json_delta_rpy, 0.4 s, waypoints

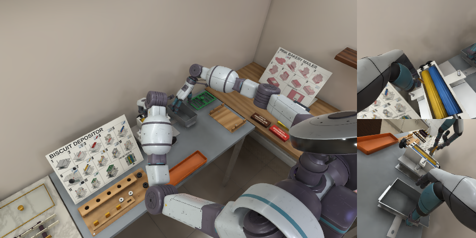R 846 -241 959, 7 -1 -100, 0 100 -1, 114, tips 21 -9 153, 34 125 155, 9 125 155. L 827 54 1066, 1 1 -100, -100 -5 -1, 0, tips 22 -46 153, 25 -69 155, 9 -56 79. Base. Camera 27 564 2052, 50 -47 -73, -66 -75 4

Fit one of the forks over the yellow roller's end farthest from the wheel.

{"right": {"position": {"x": 0.1, "y": 0.5, "z": 0.3}, "thumb": {"thumb_x": 0.1, "thumb_y": 0.7, "thumb_z": 0.6}, "index": {"index_x": -0.1, "index_y": -0.3, "index_z": 0.0}, "middle": {"middle_x": -0.1, "middle_y": 0.2, "middle_z": 0.0}}, "left": {"position": {"x": 74.8, "y": -8.5, "z": -16.7}, "rotation": {"roll": -0.3, "pitch": -2.2, "yaw": 1.9}, "thumb": {"thumb_x": 2.3, "thumb_y": -8.4, "thumb_z": -2.2}, "index": {"index_x": 0.9, "index_y": 9.8, "index_z": -3.4}, "middle": {"middle_x": 0.0, "middle_y": -0.1, "middle_z": 0.0}}, "base": {"forward": 0.1, "left": 0.0, "turn_left": 0.0}}
